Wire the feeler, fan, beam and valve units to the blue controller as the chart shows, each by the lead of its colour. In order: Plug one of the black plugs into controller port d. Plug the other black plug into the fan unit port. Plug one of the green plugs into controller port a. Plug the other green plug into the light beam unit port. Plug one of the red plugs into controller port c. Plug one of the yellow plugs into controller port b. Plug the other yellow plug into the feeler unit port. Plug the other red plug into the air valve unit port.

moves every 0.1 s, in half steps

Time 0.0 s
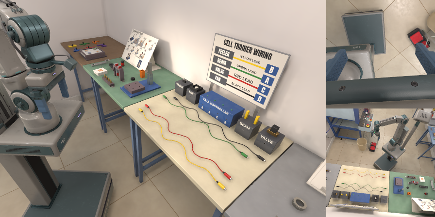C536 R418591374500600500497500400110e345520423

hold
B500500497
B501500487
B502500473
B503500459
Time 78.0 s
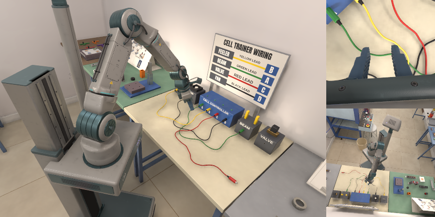C536 R548654465542591501502500400034e468538433

R531500393498528499500
R532500391497530500500
R532500391499530502500
R532500391500530500500
R532502391500528500500
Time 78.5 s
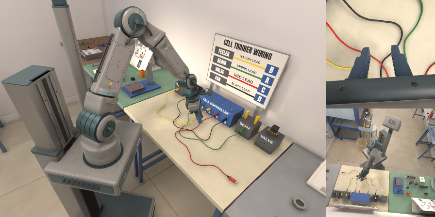C536 R557654434540591489473500404034e473536427

R532504391500528500500
R532504391500528500500
R531504393500530500500
R531506393500530500500
R534508393498528499500
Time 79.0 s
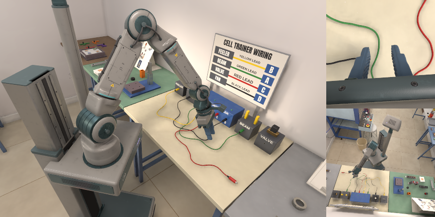C536 R565655406536591479449500414034e482537421

R534508393498528499500
R533510394500528500500
R531512393500528500500
R531516396500528500500
R529520402500528500500
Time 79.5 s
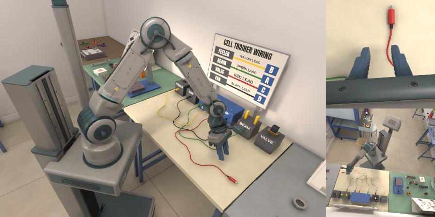C536 R573658378529591470429500429034e495541414

R525524421500522500500
R518528443500516500500
R510520470
R504508491498504499500
R500500500
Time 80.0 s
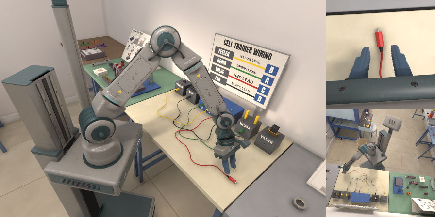C536 R576663368526591467422500437034e504546410

R499500502
hold
hold
hold
R501498498
hold
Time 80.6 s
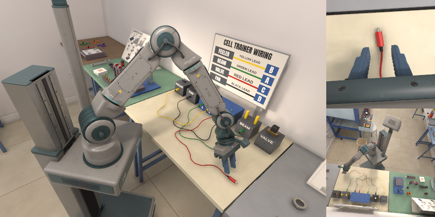C536 R577663368526591467422500437034e503546410

hold
hold
R505520494500494500500
R511538486500490500500
R516550482501490498500
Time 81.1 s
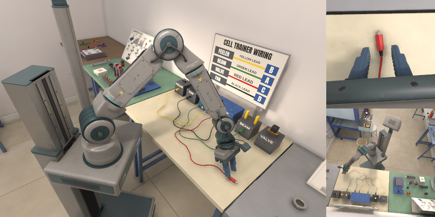C536 R578668366527591468425499434034e506548409

R516546485501490498500
R511534488
R507524490
R504512495
hold
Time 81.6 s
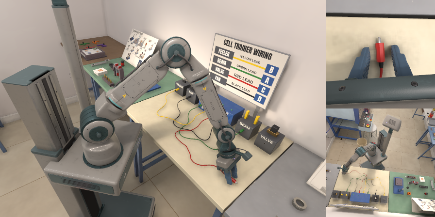C536 R580675364529591470427500431034e512553405

hold
R500500500500500500466
hold
hold
hold
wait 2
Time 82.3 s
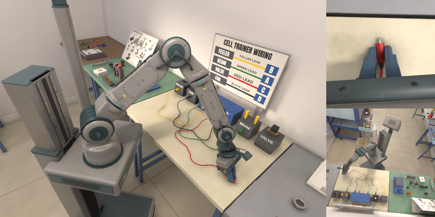C536 R580675364529591470428500431012e512553405

R502480501500494500500
R504462505500486500500
R512450511500476500500
R520452517500468500500
R529458525500464500500
